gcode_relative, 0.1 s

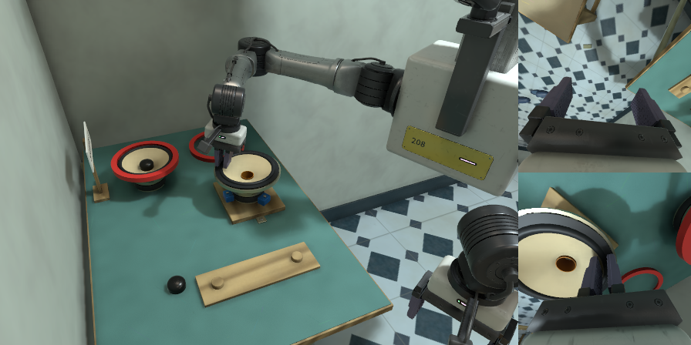R 440 -427 117, 9 -9 -99, 47 -87 12, 12. L 554 197 182, 0 0 -100, 0 -100 0, 94. Camera 966 202 688, -58 -55 -60, -69 72 0

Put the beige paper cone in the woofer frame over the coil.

T1 G91 G1 X-0.1 Y-0.3 Z-2.1 A0.0 B0.0 C0.0 S9.2
